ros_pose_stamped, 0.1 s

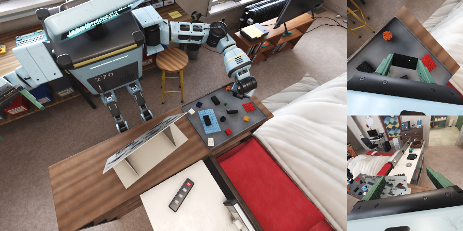R 387 -299 490, 86 39 -34, 42 -91 2, 110. L 448 629 89, -24 38 -90, 84 54 0, 62. Base. Camera 775 -24 896, -42 24 -87, 48 88 1
right_pose: {position: {x: 0.3867, y: -0.2992, z: 0.4903}, orientation: {x: -0.799, y: -0.183, z: -0.562, w: 0.114}}
right_gripper: {position: 0.1100}
left_pose: {position: {x: 0.4478, y: 0.6285, z: 0.0888}, orientation: {x: -0.468, y: -0.854, z: -0.111, w: 0.200}}
left_gripper: {position: 0.0623}
base: {forward: 0.0000, left: 0.0000, turn_left: 0.000}

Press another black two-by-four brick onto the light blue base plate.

right_pose: {position: {x: 0.3871, y: -0.2990, z: 0.4902}, orientation: {x: -0.799, y: -0.183, z: -0.562, w: 0.114}}
left_pose: {position: {x: 0.4558, y: 0.5897, z: 0.0950}, orientation: {x: -0.534, y: -0.814, z: -0.124, w: 0.193}}
left_gripper: {position: 0.0525}
